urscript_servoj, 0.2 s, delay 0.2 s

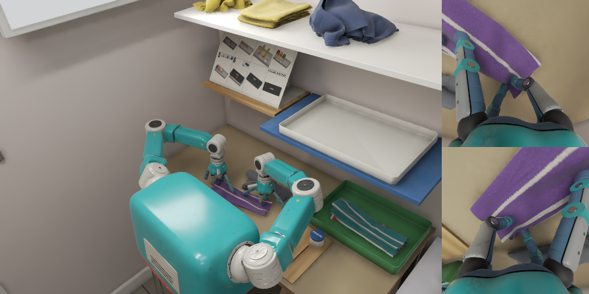R joints 99 10 -86 70 -80 80 -121, 436 71 14, -7 -2 -100, 94 33 -7, 15, tips 0 -10 124, 96 0 109, 0 18 123, -96 0 109. L joints 68 75 -60 129 -86 89 -103, 352 275 49, -9 -1 -100, -99 -15 9, 0, tips 0 -6 120, 85 0 117, 0 -20 121, -75 0 122. Torso joints 305. Base. Camera -380 -707 1153, 50 63 -59, 74 -66 -8
servoj([1.7365, 0.1773, -1.4957, 1.2168, -1.4003, 1.3991, -2.1187]) # right
rq_move(224) # right
set_thumb([0.000, -0.010, 0.124]) # right
set_index([0.096, 0.000, 0.109]) # right
set_middle([0.000, 0.018, 0.123]) # right
set_ring([-0.096, 0.000, 0.109]) # right
servoj([1.1833, 1.3094, -1.0447, 2.2545, -1.5014, 1.5540, -1.7936]) # left
rq_move(254) # left
set_thumb([0.000, -0.006, 0.120]) # left
set_index([0.085, 0.000, 0.117]) # left
set_middle([0.000, -0.020, 0.121]) # left
set_ring([-0.075, 0.000, 0.122]) # left
set_torso([0.305])
set_base([0.000, 0.000, 0.0000])

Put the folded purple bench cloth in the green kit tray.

servoj([1.7359, 0.1769, -1.4962, 1.2187, -1.4005, 1.3986, -2.1160]) # right
rq_move(255) # right
set_thumb([0.000, -0.001, 0.123]) # right
set_middle([0.000, 0.010, 0.123]) # right
set_ring([-0.097, 0.000, 0.109]) # right
rq_move(255) # left
set_thumb([0.000, -0.017, 0.111]) # left
set_index([0.085, 0.000, 0.118]) # left
set_middle([0.000, -0.002, 0.112]) # left
